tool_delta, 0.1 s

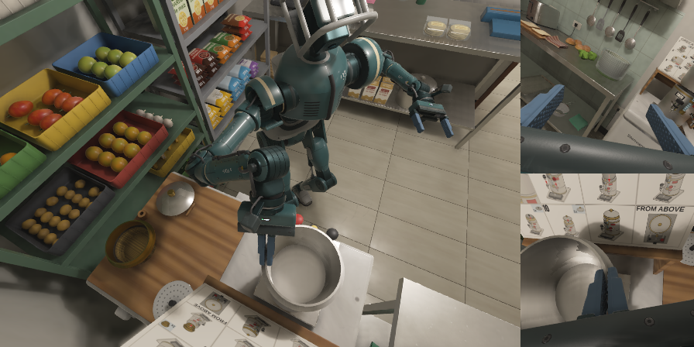R -17 511 111, -6 78 -63, -99 2 11, 4. L 589 655 570, -3 7 -100, -97 -25 2, 110. Base. Camera 863, -5 84 53, 100 6 0

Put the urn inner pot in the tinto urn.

R501500498502501501496 L500500500
